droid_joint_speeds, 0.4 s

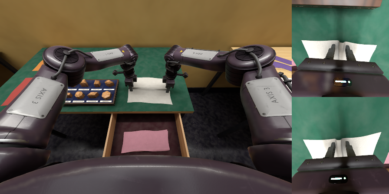R joints 95 15 -122 59 -66 19 50, 606 -154 814, 0 0 -100, -100 5 0, 33. L joints 93 5 -123 49 -65 23 45, 619 104 814, 0 0 -100, 100 -6 0, 33. Torso joints 687. Base. Head 0 54. Camera 128 0 1388, 58 0 -82, 0 -100 0

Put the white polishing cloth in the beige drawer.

[0.00, 0.00, 0.00, 0.00, 0.00, 0.00, 0.00, 0.76, 0.00, 0.00, 0.00, 0.00, 0.00, -0.01, 0.01, 0.76, 0.000, 0.000, 0.000, 0.000, 0.00, 0.00]
